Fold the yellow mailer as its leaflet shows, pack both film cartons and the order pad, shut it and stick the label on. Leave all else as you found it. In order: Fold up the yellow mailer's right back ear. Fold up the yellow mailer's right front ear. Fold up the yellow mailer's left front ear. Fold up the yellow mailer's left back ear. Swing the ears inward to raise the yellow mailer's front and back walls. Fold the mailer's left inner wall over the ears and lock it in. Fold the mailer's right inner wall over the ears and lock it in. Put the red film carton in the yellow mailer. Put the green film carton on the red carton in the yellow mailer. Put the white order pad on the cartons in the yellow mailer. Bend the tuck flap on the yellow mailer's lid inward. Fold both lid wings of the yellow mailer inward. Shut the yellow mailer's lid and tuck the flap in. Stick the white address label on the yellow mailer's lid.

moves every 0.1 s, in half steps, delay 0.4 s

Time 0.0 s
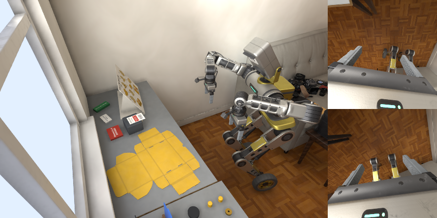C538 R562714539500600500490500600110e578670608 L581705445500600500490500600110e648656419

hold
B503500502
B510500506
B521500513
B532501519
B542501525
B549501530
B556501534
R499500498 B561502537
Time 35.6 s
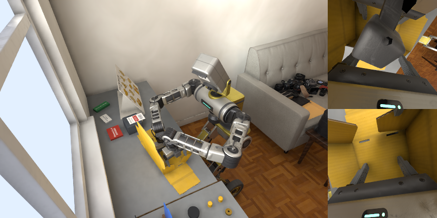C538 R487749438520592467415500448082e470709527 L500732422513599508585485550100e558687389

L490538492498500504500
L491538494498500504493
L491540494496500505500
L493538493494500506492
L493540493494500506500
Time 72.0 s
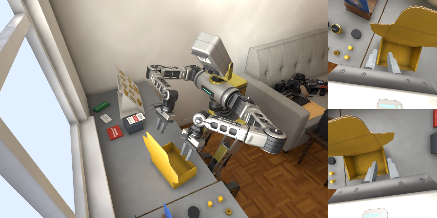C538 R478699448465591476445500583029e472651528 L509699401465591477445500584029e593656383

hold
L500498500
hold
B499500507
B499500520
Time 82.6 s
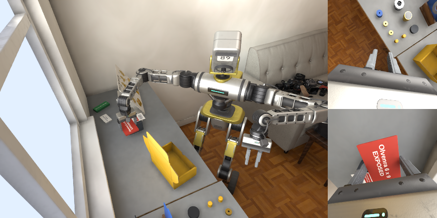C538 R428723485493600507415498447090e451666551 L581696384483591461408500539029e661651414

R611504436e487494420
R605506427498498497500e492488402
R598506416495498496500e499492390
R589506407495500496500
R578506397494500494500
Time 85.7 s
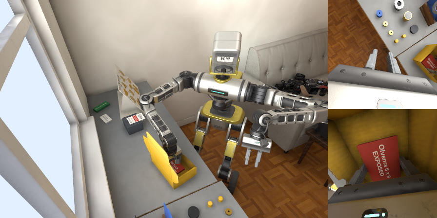C538 R492749425500600500417500445090e460678488 L581696384483591461408500539029e661651414

R500416500
R500438500
R500466500
hold
hold
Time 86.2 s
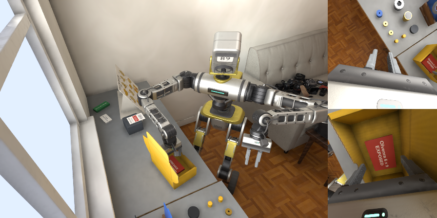C538 R492732425500600499417500445100e459670489 L581696384483591461408500539029e661651414

hold
R497494521 L504494502
R495486547501500497500 L509490506
R489472577e468482567 L515482512
R483464598499498496500 L519476514499500498500
R476458612501498494500 L526468517
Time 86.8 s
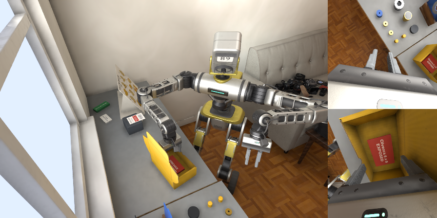C538 R492725425500600500417500445100e459666489 L581696384483591461408500539029e661651414

R470458617503498493500 L532464522
R468458618 L537460526
R466460619502498496500 L538458528
R465462620503498498500 L535460527
R465464620 L533464524
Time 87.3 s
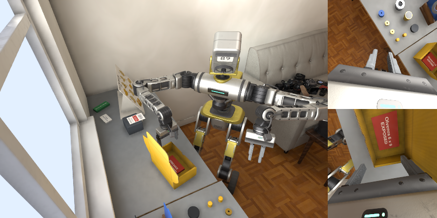C538 R489719443503600499417502444100e450663509 L584692386484591461408501539029e665651417

R468468618501500502500 L528468520
R471474611500500507500 L522474519
R477482588501502509500 L514482514501500502500
R482490560503504508500 L510488508
R488496529 L506494501
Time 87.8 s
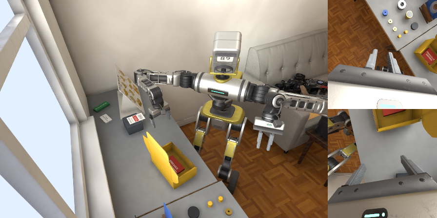C538 R479707478506600500418505443100e450663544 L595680394484590461408501539029e672653423

R494500509501502502500
L500500500
hold
hold
hold
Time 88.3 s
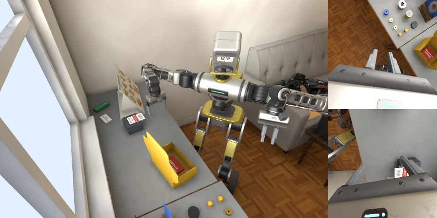C538 R474703498500600500417500445100e458666566 L599675397483590461408500539029e674653425

L500498500
hold
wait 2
B498500497
B492500490
R501500502 B484500479
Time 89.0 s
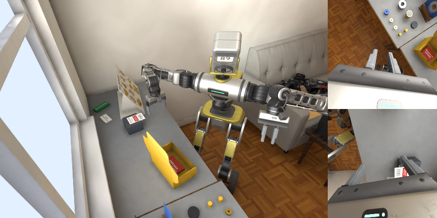C538 R473703498500600500416500445100e458666566 L599675397483590461408500539029e674653425

L499498503 B475501468
B467501458
B459502449
R501500504 L499498503 B453503440
B448503433
R501498502 L500500500 B444503428
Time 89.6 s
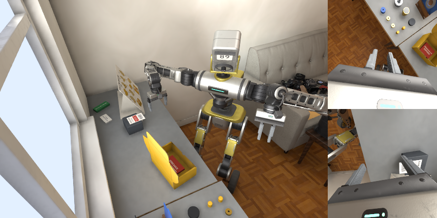C538 R476703509500600500413500450100e465666578 L595675401481591462410500545029e672653425

B441504424
L500500500 B439505421
B438505420
B439505421
B441504424
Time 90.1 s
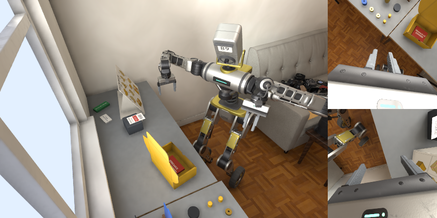C538 R493703554500600500404500471100e498666623 L584675421473591467423500564029e664653426

B444504427
B448503433
B453503439
B459502448
B466501457
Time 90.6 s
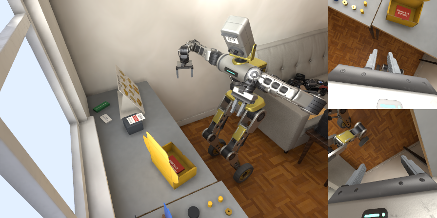C538 R529703603500600500400500500100e555666668 L577675449464591477445500583029e656653430

L501500497 B474501467
B483501477
R498500497 B492500488
L499502498 B500499495
B507500492
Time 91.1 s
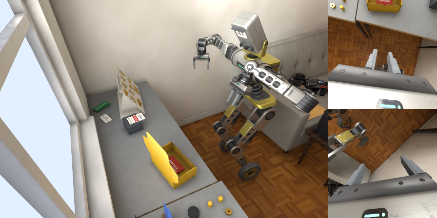C538 R562703629500600500402500520100e603666688 L578675469460590484463500593029e651653435

R497502499 B514500484
B520499475
R498502501 B527499467
B533499459
R500500500 B539498451
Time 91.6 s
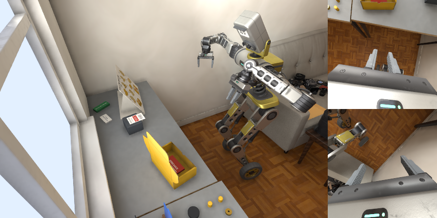C538 R571703635500600500404500527100e613666691 L577675475459590487469500595029e648653436

L497500502 B544498445
B549497439
R500500500 B554497434
B558496429
B561496425
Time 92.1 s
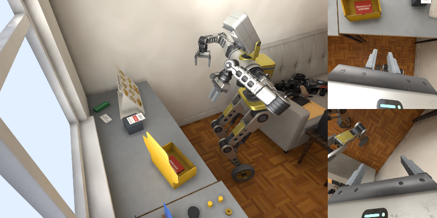C538 R566703643500600500408500540100e614666693 L550675483458590493482500598029e615653435

B564495421
R501500502 B566495419
B567495418
B567495417
B567495417
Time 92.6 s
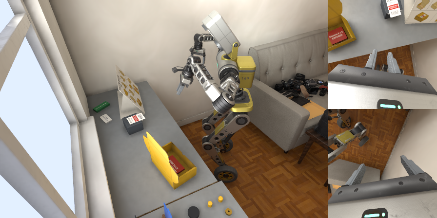C538 R559703657500600500419500559100e618666695 L508675505458591502505500600029e553653446

B566495418
B565495420
B563495423
B560496426
B556496430
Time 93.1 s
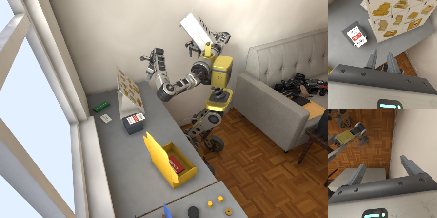C538 R555703678500600500441500581100e623666697 L460675549460591515535500594029e485653479

B552497436
B547497442
R500500500 B542498448
B537499454
R500500500 L501500497 B531499462
